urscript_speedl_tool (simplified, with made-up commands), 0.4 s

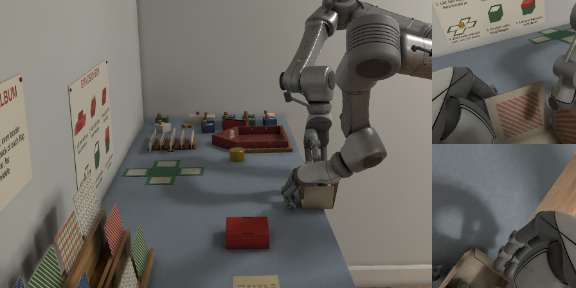R 247 508 1609, 0 71 -70, 0 70 71, 21, tips 16 32 134, 25 69 135, 6 69 136, -12 70 132. L 203 569 1545, -15 89 43, 99 17 0, 30, tips 15 -28 134, 25 -74 135, 7 -74 135, -11 -75 131. Base. Camera 591, -1 26 97, 100 3 0

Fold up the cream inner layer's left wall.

right: speedl(in_tool([0.010, -0.027, 0.078, 0.00, 0.00, 0.00]), a=5)
right: rq_move(204)
right: set_thumb([0.000, 0.000, 0.000])
right: set_index([0.000, 0.000, 0.000])
right: set_middle([0.000, 0.000, 0.000])
right: set_ring([0.000, 0.000, 0.000])
left: speedl(in_tool([0.000, 0.000, 0.000, 0.00, 0.00, 0.00]), a=5)
left: rq_move(171)
left: set_thumb([0.000, 0.003, 0.001])
left: set_index([0.000, 0.000, 0.000])
left: set_middle([0.000, 0.000, 0.000])
left: set_ring([0.000, 0.000, 0.000])
set_base([0.000, 0.000, 0.000])
